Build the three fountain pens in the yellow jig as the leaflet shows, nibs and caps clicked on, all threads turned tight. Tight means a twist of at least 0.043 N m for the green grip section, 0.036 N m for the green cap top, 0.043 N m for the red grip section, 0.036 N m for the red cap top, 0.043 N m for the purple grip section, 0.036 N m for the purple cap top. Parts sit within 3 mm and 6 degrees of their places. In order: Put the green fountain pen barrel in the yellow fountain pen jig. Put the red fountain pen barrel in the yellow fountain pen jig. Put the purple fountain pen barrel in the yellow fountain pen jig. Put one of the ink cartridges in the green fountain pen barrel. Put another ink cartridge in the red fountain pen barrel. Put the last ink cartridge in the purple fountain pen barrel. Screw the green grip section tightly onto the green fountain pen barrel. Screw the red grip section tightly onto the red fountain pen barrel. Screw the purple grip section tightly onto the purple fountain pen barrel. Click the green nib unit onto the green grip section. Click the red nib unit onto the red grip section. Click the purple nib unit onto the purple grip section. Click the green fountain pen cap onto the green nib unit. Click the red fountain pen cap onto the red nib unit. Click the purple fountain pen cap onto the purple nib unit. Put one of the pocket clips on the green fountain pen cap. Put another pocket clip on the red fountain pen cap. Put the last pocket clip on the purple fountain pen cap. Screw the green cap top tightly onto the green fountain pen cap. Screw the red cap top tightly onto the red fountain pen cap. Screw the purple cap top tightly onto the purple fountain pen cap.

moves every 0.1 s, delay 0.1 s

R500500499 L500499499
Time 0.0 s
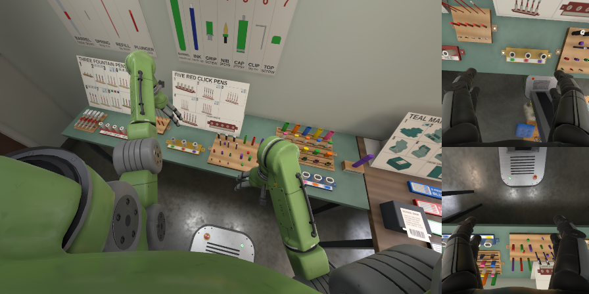C559 R535650296500600500402500520126t518426647i518574647m482574647r482426647e556615227 L435644372500600500598500480126t518574647i518426647m482426647r482574647e449597298

B500503500
B500510499
B501520498
B502531498
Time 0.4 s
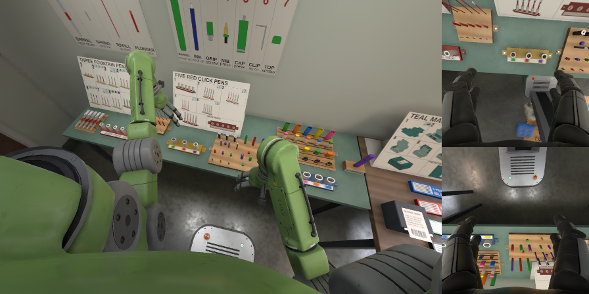C559 R534650296500600500402500520126t518426647i518574647m482574647r482426647e555615228 L435644373500600500598500480126t518574647i518426647m482426647r482574647e448597298

R495499500 B502540497
B502547496
B503553496
B503557496
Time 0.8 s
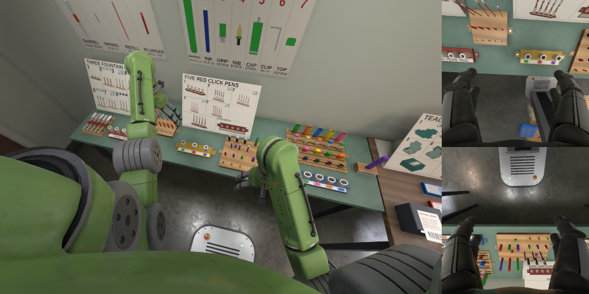C559 R534650296500600500402500520126t518426647i518574647m482574647r482426647e555615228 L435644373500600500598500480126t518574647i518426647m482426647r482574647e448597298

B503559496
B503558495
B503556495
B503552496
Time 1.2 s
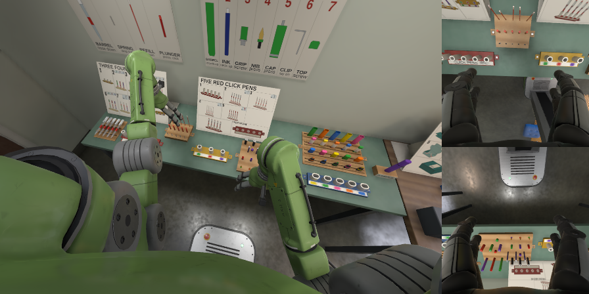C559 R535650296500600500402500520126t518426647i518574647m482574647r482426647e556615227 L436644372500600500598500480126t518574647i518426647m482426647r482574647e449597298

B502547497
B502539497
B502530498
B501520498
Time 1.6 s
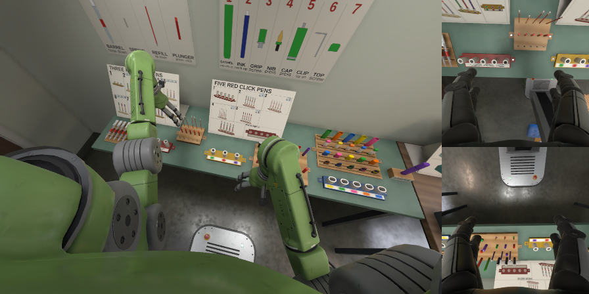C559 R536650296500600500402500520126t518426647i518574647m482574647r482426647e559615227 L436644372500600500598500480126t518574647i518426647m482426647r482574647e452597297

B500510499
hold
hold
hold
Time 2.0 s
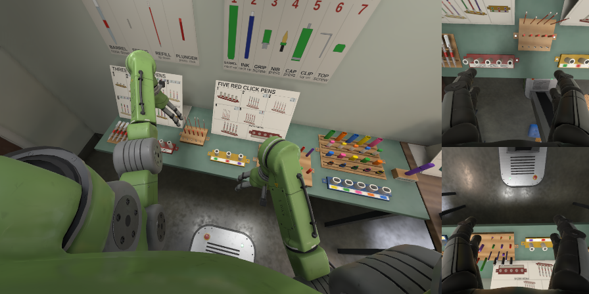C559 R535650296500600500402500520126t518426647i518574647m482574647r482426647e556615227 L436644372500600500598500480126t518574647i518426647m482426647r482574647e450597298

L499500499
hold
hold
hold
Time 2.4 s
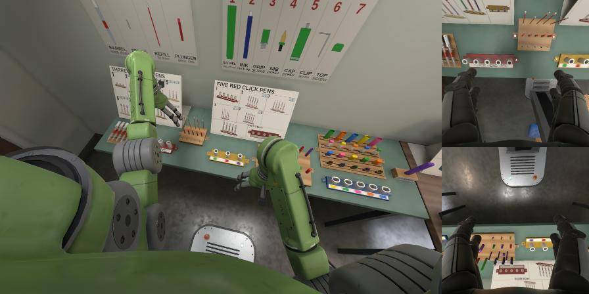C559 R535650296500600500402500520126t518426647i518574647m482574647r482426647e556615227 L435644372500600500598500480126t518574647i518426647m482426647r482574647e449597298

hold
hold
R501498499 L501498499
R500493499e500493501 L500492499e500493501
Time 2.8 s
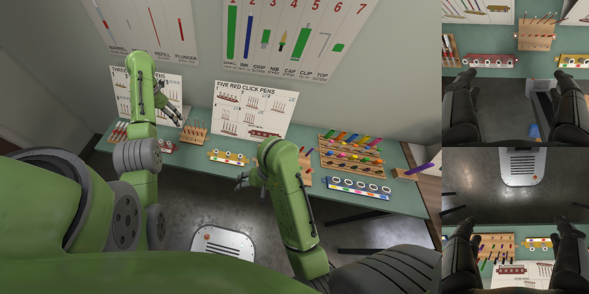C559 R534650296500600500402500520126t518426647i518574647m482574647r482426647e555615228 L435644372500600500598500480126t518574647i518426647m482426647r482574647e449597298

R500486499e500486500 L500485499e500485500
R500481499e500481500 L500480499e500481500
R500482498e500482500 L501482498e500482500
R501488498e500489501 L501488498e500488500
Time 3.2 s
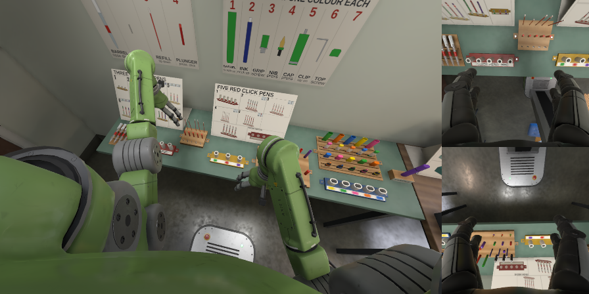C559 R535650296500600500402500520126t518426647i518574647m482574647r482426647e556616227 L435644372500600500598500480126t518574647i518426647m482426647r482574647e449598298

hold
hold
hold
hold
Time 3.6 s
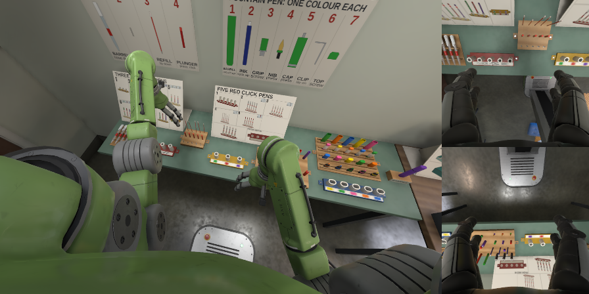C559 R535650296500600500402500520126t518426647i518574647m482574647r482426647e555615228 L435644372500600500598500480126t518574647i518426647m482426647r482574647e449597298

hold
hold
L502501500
L506506502501499499500
L510512504503498498500
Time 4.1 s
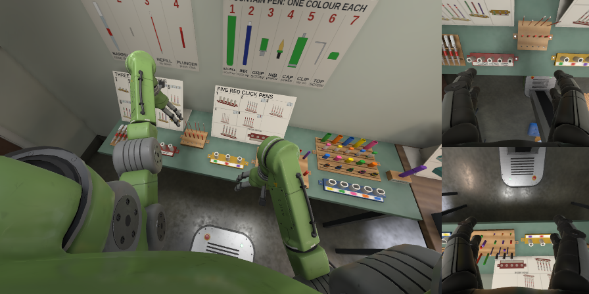C559 R535650296500600500402500520126t518426647i518574647m482574647r482426647e556615228 L436645373500600500598500480126t518574647i518426647m482426647r482574647e449597298

L513517506504497497500
L516522507505497497500
L519525509506497497500
L522530510507497496500
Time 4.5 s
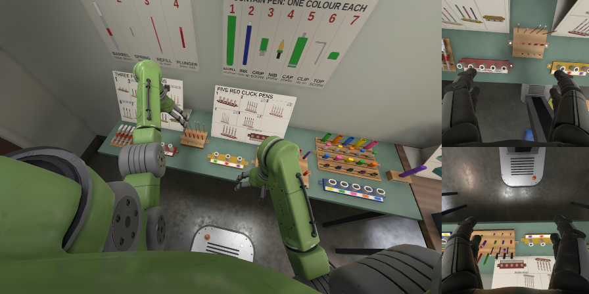C559 R535650296500600500402500520126t518426647i518574647m482574647r482426647e556615227 L442653376504600506599497484126t518574647i518426647m482426647r482574647e450601297

L523534512509496496500
L524538512510496496500
L524539511512496497500
L524540511514496497500
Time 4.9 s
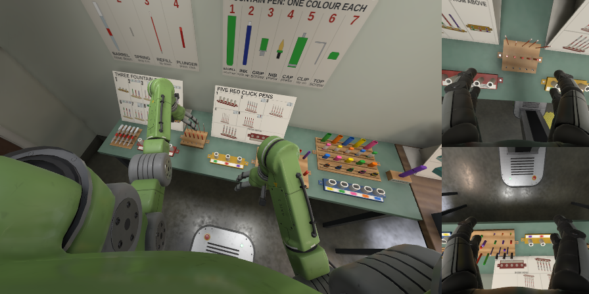C559 R535650296500600500402500520126t518426647i518574647m482574647r482426647e555615227 L452668382509598518599493490126t518574647i518426647m482426647r482574647e453610295

L524541509515497498500
L523541507517498499500
L522539505519498499500
L521535501520499500500
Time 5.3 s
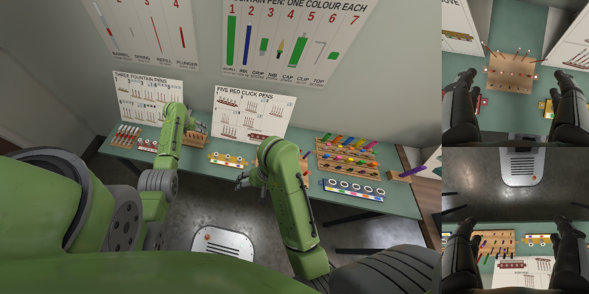C559 R535650296500600500402500520126t518426647i518574647m482574647r482426647e555615227 L462688388509590542599493492126t518574647i518426647m482426647r482574647e457624285

L519531497521501501500
L518526493522502501500
L518522488522503501500
L518516483523504501500
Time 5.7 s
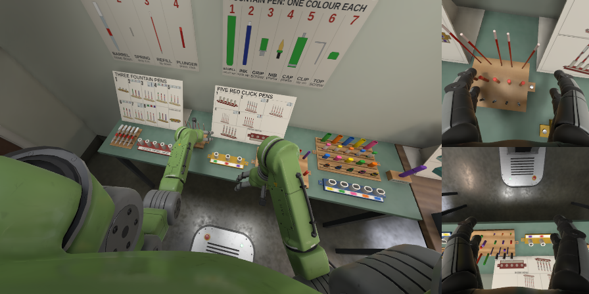C559 R535650296500600500402500520126t518426647i518574647m482574647r482426647e555615228 L470699386509575566599498489126t518574647i518426646m482426647r482574647e458634271

L517511477523505501500
L516510469521505499500
L514507465520505496500i500505502
L513501464519504495500
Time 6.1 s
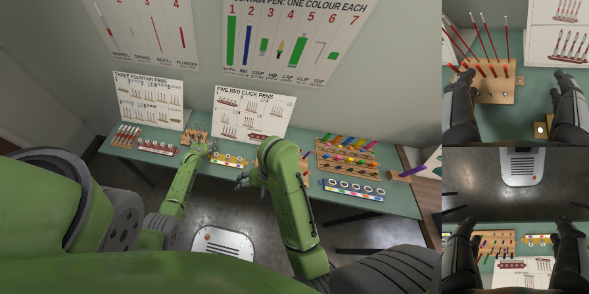C559 R535650296500600500402500520126t518426647i518574647m482574647r482426647e555615228 L477702378513554583598503482126t518574647i518425646m482421644r482574647e457638258

L512497462518504496500
L513500453516506497500r500514495
L512501447514507497500r500528490
L511502446513507498500r500544487
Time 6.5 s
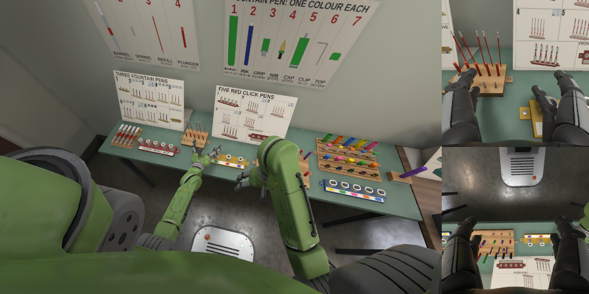C559 R536650296500600500402500520126t518426647i518574647m482574647r482426647e557615227 L483696363523527594597500477126t518574647i518426647m482426646r482541654e455639239

L511500451512506498500r500549484
L508496460511505498500r500537485
L505487470511505497500r500502499
L502490473508505497500r500489505
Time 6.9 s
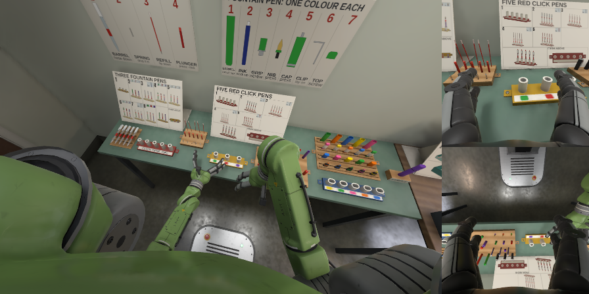C559 R534650297500600500402500520126t518426647i518574647m482574647r482426647e554615229 L484694348529513595596501470126t518574647i518426647m482426646r482588639e449638232

L501491477507504497500r500487507
L501492482506503497500r500492504
R500500499 L501495488504502498500
L502497494
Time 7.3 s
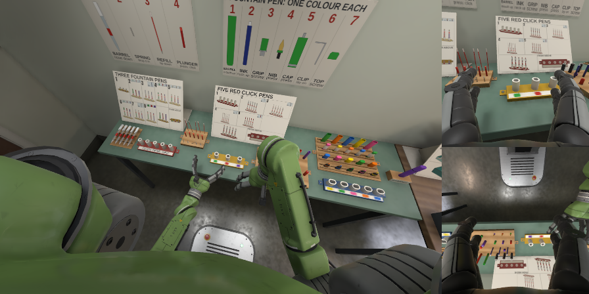C559 R535650297500600500402500520126t518426647i518574647m482574647r482426647e556615228 L486690338534503594594500466126t518574647i518426647m482426646r482575646e448637225

hold
hold
L499500500
hold
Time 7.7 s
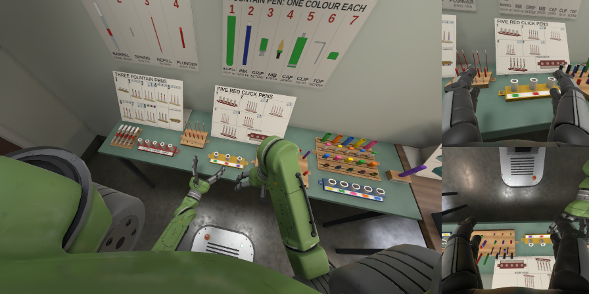C559 R535650297500600500402500520126t518426647i518574647m482574647r482426647e555615228 L486689338535502594594500465126t518574647i518426647m482426646r482574647e447636224

R502500503500496500500t500504500i500496500m500496500r500504500 Lt500496500i500504500m500505500r500495500
R508503511500487500500t500510500i500490500m500490500r500510500 Lt500490500i500510500m500510500r500490500
R515506519500477500500t500511500i500489500m500489500r500511500 Lt500489500i500511500m500512500r500489500
R520509527501468500500t500510500i500489500m500489500r500511500 Lt500490500i500511500m500511500r500490500
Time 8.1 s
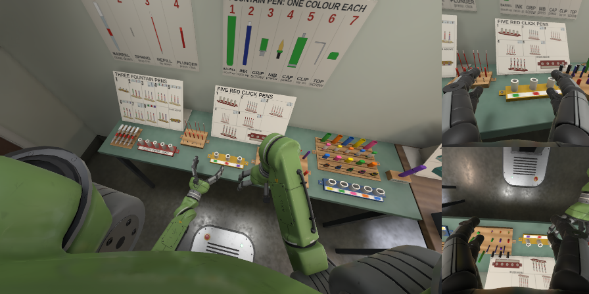C559 R538651301500600499400500501112t518436647i518564647m482564647r482436647e554615231 L486689338535502594594500465113t518564647i518436647m482436647r482564647e448636224

R523510531501462500500t500507500i500489500m500489500r500511500e496507524 Lt500493500i500511500m500511500r500489500e500499500
R525510532501460500500t500505500i500489500m500489500r500511500e497506526 Lt500495500i500511500m500511500r500490500
R526510531501459500500t500505500i500489500m500489500r500511500e500502525 Lt500495500i500511500m500511500r500490500
R526511530501459500500t500506500i500490500m500490500r500510500e501501525 Lt500494500i500511500m500511500r500490500
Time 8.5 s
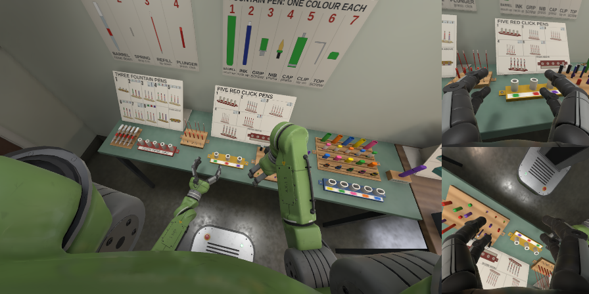C559 R548656314499600499415499447091t518444647i518551647m482551647r482449647e553616241 L486689337535502594594500465091t518556647i518449647m482449647r482552647e448636224

R526511529501459499500t500508500i500496500m500496500r500504500e503501526 Lt500492500i500511500m500511500r500489500
R527510528501460499500t500508500i500496500m500496500r500504500e504500525 Lt500492500i500511500m500512500r500489500
R528510528501460500500t500498500 Lt500491500i500512500m500512500r500489500
R529510527502460500500t500501500i500491499m500491499r500509499 Lt500491500i500512500m500512500r500488500
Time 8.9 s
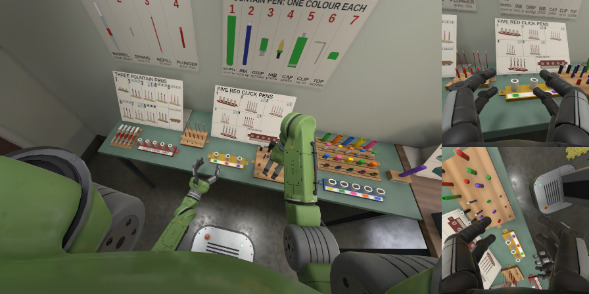C559 R559660327499600499460498408077t518451647i518545647m482545647r482455647e555615253 L486689337535502594594500465067t518546647i518463647m482463647r482539647e448636224

R530510527502459500500i500499500m500499500r500501500 Lt500491500i500512500m500512500r500488500
R530509527501459499500t500506500 Lt500490500i500512500m500512500r500487500
R531510527501459499500 Lt500488500i500506500m500506500r500494500
R532510526502460500500 Lt500488500i500505500m500505500r500494500
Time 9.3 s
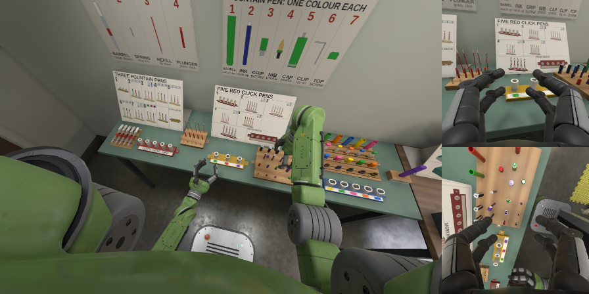C559 R570664338500600499512499401073t518454647i518543647m482543647r482457647e557613262 L486689337535502594594500465044t518535647i518475647m482476647r482526647e447636224

R533510527502460500500 Lt500494499i500503499r500497499
R534510527501460499500 Lt500497499i500509498m500508498r500490498
R533509526501462499500 Lt500496500i500501500m500501500r500498500
R526507521502469500500 Lt500497499i500502499m500503499r500498499
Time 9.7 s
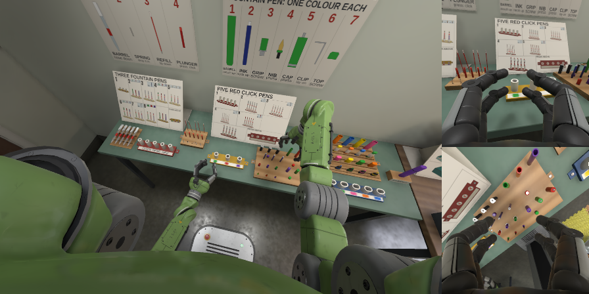C559 R584669349500600498565499424072t518456647i518543647m482543647r482457647e563610274 L486689337535502594594500465028t518526646i518482646m482481646r482519646e447636224

R518504514502479500500 Lt500500501i500497501m500497501r500503501
R509501506501490499500 Lt500498500
R502499500501497499500
Lt500497500i500499500m500499500
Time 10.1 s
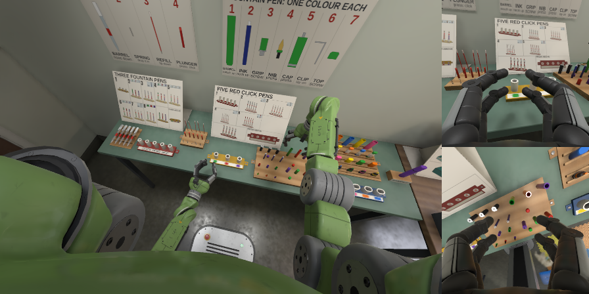C559 R590671355500600499583500444072t518456647i518543647m482543647r482457647e568607281 L486689337535502594594500465028t518523647i518480647m482480647r482521647e447636224

hold
hold
R500497504t500501500i500499500m500499500r500501500
R501496509t500507500i500493500m500493500r500507500
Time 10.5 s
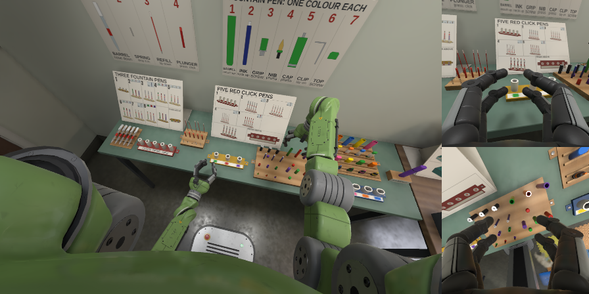C559 R590670355500600500583500444071t518456647i518543647m482543647r482457647e568607282 L486689337535502594594500465026t518521647i518479647m482479647r482521647e447636224

R501507510t500511500i500488500m500488500r500512500
R501522508t500512500i500488500m500488500r500512500
R501530504501499500500t500512500i500488500m500488500r500512500
R500532501t500513499i500487499m500487499r500513499
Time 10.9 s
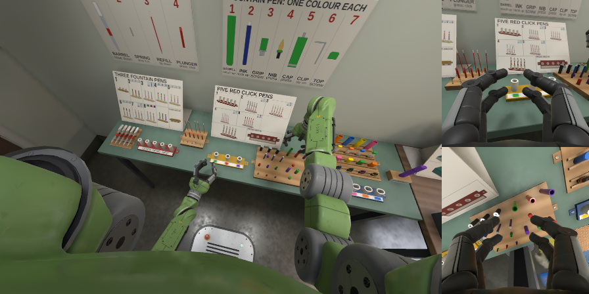C559 R591678359500600499583500444045t518470647i518530647m482530647r482470647e569608286 L486689337535502594594500465026t518521647i518479647m482479647r482521647e447636224

R500531499501500500500t500503499i500497499m500497499r500503499
R500528498t500506498i500491498m500491498r500509498
R500523499t500505500i500496500m500496500r500504500
R499519499t500504501
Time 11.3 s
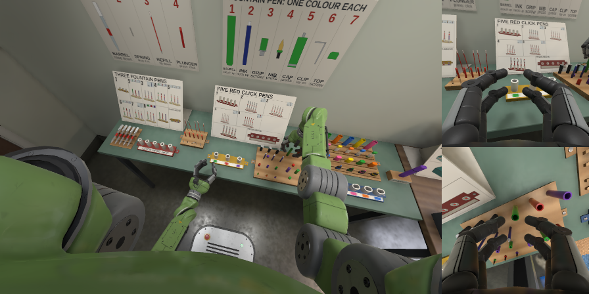C559 R591690359500600500583500444026t518479646i518521646m482521646r482479646e569612287 L486689337535502594594500465026t518521647i518479647m482479647r482521647e447636224

R499511499t500499501i500501501m500501501r500499501
Rt500503499i500494499m500494499r500506499
Rt500502500i500498500m500498500r500502500
Rt500504499i500496499m500496499r500504499
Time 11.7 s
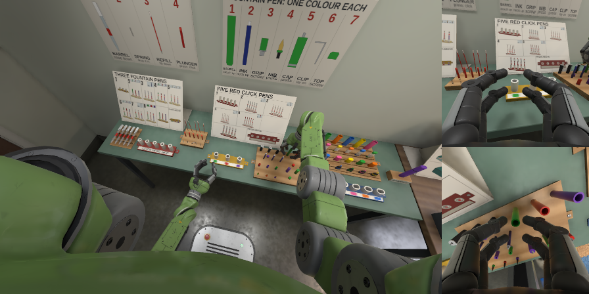C559 R591693359500600500583500444020t518481646i518518646m482518646r482482646e569613287 L486689337535502594594500465026t518521647i518479647m482479647r482521647e447636224

Rt500500501i500501501m500501501r500499501
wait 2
R500500499t500499500
Rt500506500i500494500m500494500r500506500
R500500500
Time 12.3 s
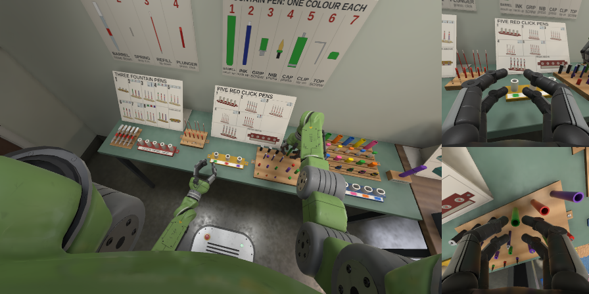C559 R591693359500600500583500444021t518481647i518519647m482519647r482481647e569614287 L486689337535502594594500465026t518521647i518479647m482479647r482521647e447636224

Rt500506500i500494500m500494500r500506500
R500500500t500503499i500496499m500496499r500504499
R500500499t500506497i500491496m500492496r500508496
Rt500507497i500490496m500492496r500508496
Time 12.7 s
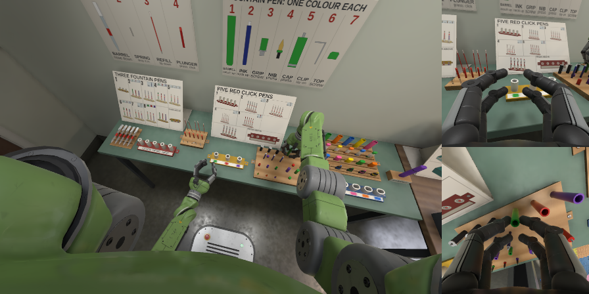C559 R591693360500600500583500444010t518487647i518513647m482511646r482489646e569613287 L486689337535502594594500465026t518521647i518479647m482479647r482521647e447636224

R500499498i500490496m500493497r500507497
R500497499m500496499r500504499
R499495499t500505498i500492497m500498500r500502500
R499494499t500504499i500495499m500501501r500499501
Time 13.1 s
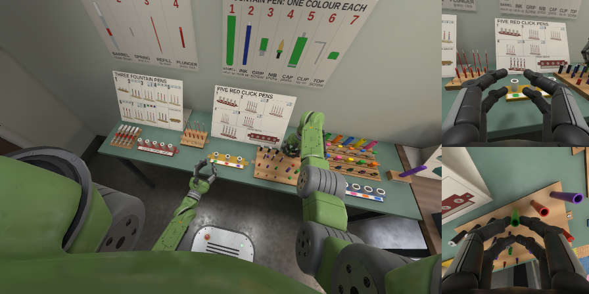C559 R591693359500600500583500444008t518488646i518512646m482507644r482493644e569613287 L486689337535502594594500465026t518521647i518479647m482479647r482521647e447636224

R500494499i500495498
R500494500
R500495499i500494498
hold
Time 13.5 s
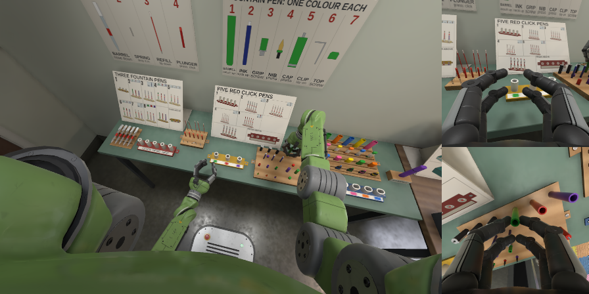C559 R591691359500600500583500444009t518488647i518513647m482508645r482492645e569613287 L486689337535502594594500465026t518521647i518479647m482479647r482521647e447636224

hold
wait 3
R499499499
hold
hold
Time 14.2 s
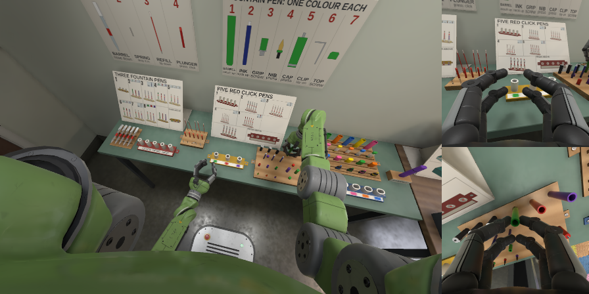C559 R591690359500600500583500444009t518488647i518513647m482508645r482492645e569613287 L486689337535502594594500465026t518521647i518479647m482479647r482521647e447636224

hold
R500503499
R500507499t500503499i500495499
R500506499t500501500i500498500
Rt500499500i500501500m500501500r500499500
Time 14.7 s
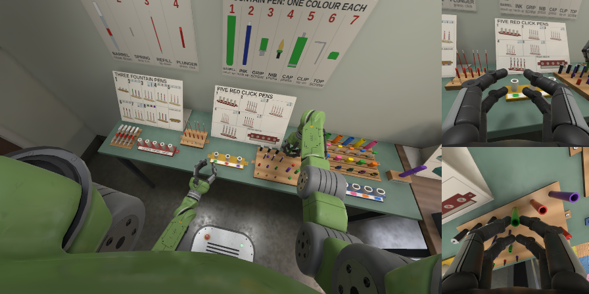C559 R591692359500600500583500444009t518488647i518513647m482508645r482492645e569613287 L486689337535502594594500465026t518521647i518479647m482479647r482521647e447636224

Rt500499500m500502500r500498500
Rt500498499i500502499m500503500r500497500
Rt500498499i500503499m500503500r500497500
R499499499t500495500i500506500m500507501r500493501
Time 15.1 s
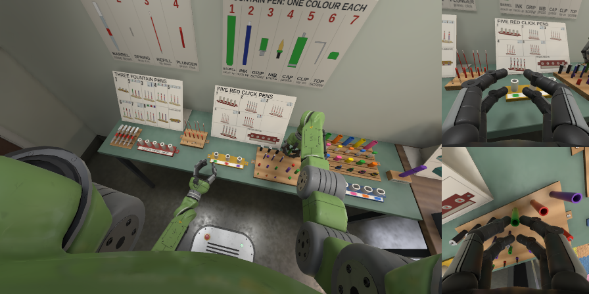C559 R591693359500600500583500444012t518486647i518515647m482509645r482491645e569613287 L486689337535502594594500465026t518521647i518479647m482479647r482521647e447636224

Ri500504500m500507501r500493501
Rm500506501r500494501
Rm500504501r500496501
hold
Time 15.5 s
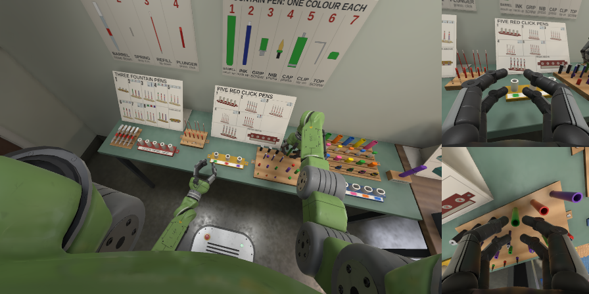C559 R591693359500600500583500444022t518481647i518519647m482516646r482484646e569613287 L486689337535502594594500465026t518521647i518479647m482479647r482521647e447636224

hold
R500500499
hold
hold
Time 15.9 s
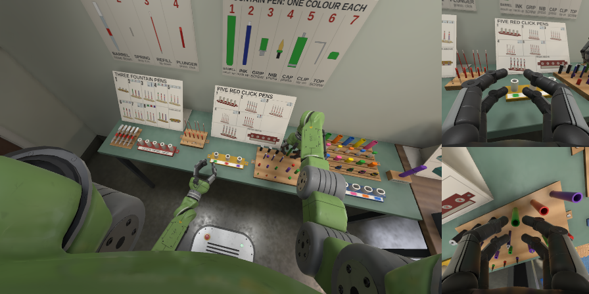C559 R591693359500600500583500444022t518481647i518519647m482518647r482482647e569613287 L486689337535502594594500465026t518521647i518479647m482479647r482521647e447636224

hold
R500500499t500506500i500495500m500495500r500505500
R500501499
Rt500506500i500495500m500495500r500505500
Rt500504500i500495500m500495500r500505500
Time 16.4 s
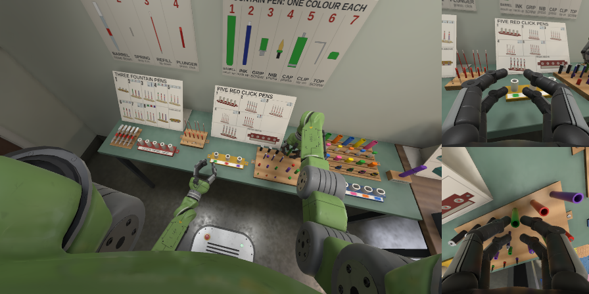C559 R591693359500600500583500444013t518486647i518515647m482514647r482486647e569614287 L486689337535502594594500465026t518521647i518479647m482479647r482521647e447636224

Rt500503499i500496499m500496499r500504499
R500499499t500505497i500493497m500494497r500506497
R500498499
R500496499t500507498i500491497m500495498r500505498
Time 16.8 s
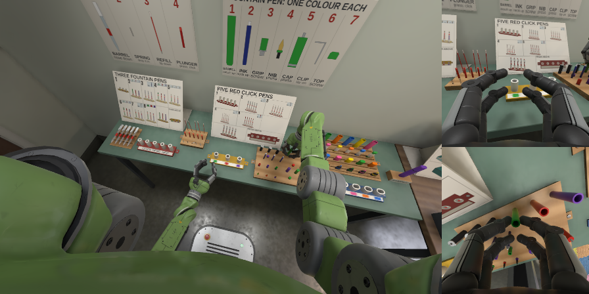C559 R591693359500600500583500444009t518488646i518514646m482508644r482492644e569613287 L486689337535502594594500465026t518521647i518479647m482479647r482521647e447636224

R499495499m500496499r500504499
R499494499
R500494499
R500494499
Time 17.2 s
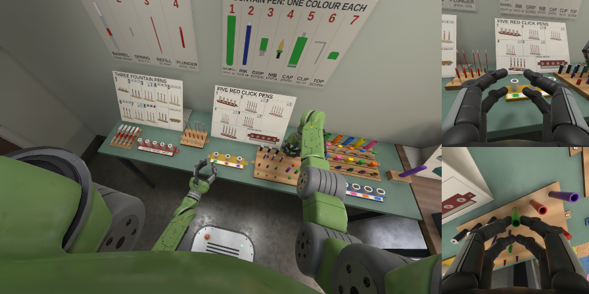C559 R591691359500600500583500444009t518489647i518514647m482507644r482493644e569613287 L486689337535502594594500465026t518521647i518479647m482479647r482521647e447636224

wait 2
Rt500505498i500492497m500498500r500502500
hold
R500498499m500499500r500501500
R500491499t500504498i500493497
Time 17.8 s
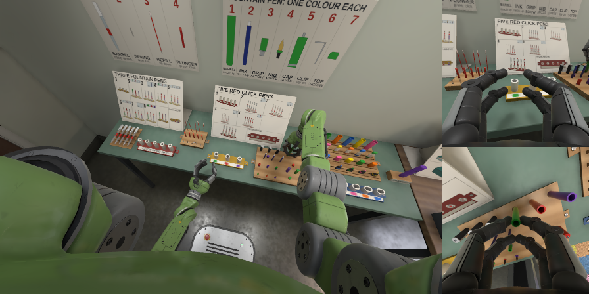C559 R591690359500600500583500444009t518489647i518514647m482507645r482493645e569613287 L486689337535502594594500465026t518521647i518479647m482479647r482521647e447636224

R499482499i500494498m500500499r500500499
R497470499
R491463499
R474467499t500507498i500490497m500496499r500504499e488488496 Le500501500
